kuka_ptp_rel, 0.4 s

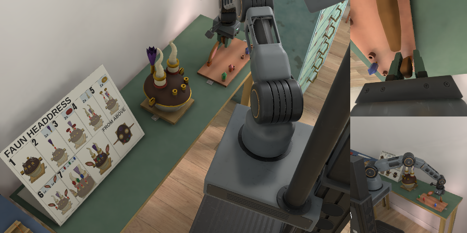R joints 61 67 63 0 50 41, 341 -512 52, 1 0 -100, 98 -21 1, 22. Torso joints 517. Base. Camera 32 754 1152, 24 -58 -78, -92 -38 0

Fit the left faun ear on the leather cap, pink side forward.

PTP_REL {A1 -0.01, A2 -0.12, A3 0.31, A4 0.00, A5 -0.19, A6 0.00}
GRIP(7.4)
